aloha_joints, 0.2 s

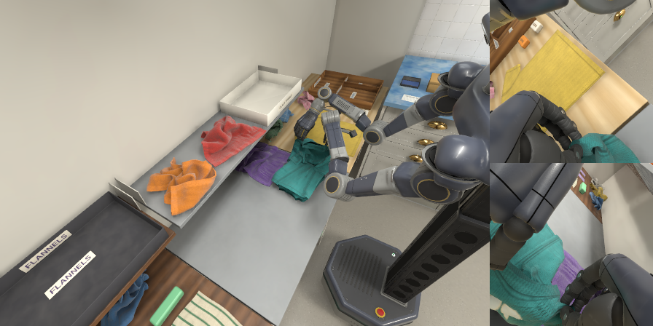R joints 10 41 3 63 44 -96 -90, 579 -168 149, 19 12 -97, 12 98 14, 0, tips 16 44 122, 22 58 125, 4 56 124, -13 53 121, -28 55 109. L joints -13 49 -48 69 50 -79 -39, 429 -158 148, 8 13 -99, 12 98 14, 0, tips 16 -43 122, 21 -58 125, 4 -57 125, -13 -54 122, -27 -55 110. Torso joints 666. Base. Camera 247 786 978, 43 -56 -71, -84 -54 -8
[-0.227, 0.862, -0.834, 1.212, 0.881, -1.385, -0.682, 0.00, 0.016, -0.043, 0.122, 0.021, -0.058, 0.125, 0.004, -0.057, 0.125, -0.013, -0.054, 0.122, -0.027, -0.055, 0.110, 0.177, 0.714, 0.056, 1.106, 0.770, -1.676, -1.577, 0.00, 0.016, 0.044, 0.122, 0.022, 0.058, 0.125, 0.004, 0.056, 0.124, -0.013, 0.053, 0.121, -0.028, 0.055, 0.109, 0.666, 0.000, 0.000, 0.000]

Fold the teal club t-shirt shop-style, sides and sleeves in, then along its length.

[-0.224, 0.862, -0.834, 1.215, 0.880, -1.386, -0.683, 0.00, 0.017, -0.051, 0.118, 0.020, -0.051, 0.122, 0.005, -0.055, 0.123, -0.013, -0.054, 0.122, -0.027, -0.055, 0.110, 0.176, 0.713, 0.056, 1.106, 0.770, -1.676, -1.575, 0.00, 0.017, 0.052, 0.118, 0.020, 0.051, 0.122, 0.004, 0.055, 0.123, -0.013, 0.053, 0.121, -0.028, 0.055, 0.109, 0.666, 0.000, -0.001, 0.000]
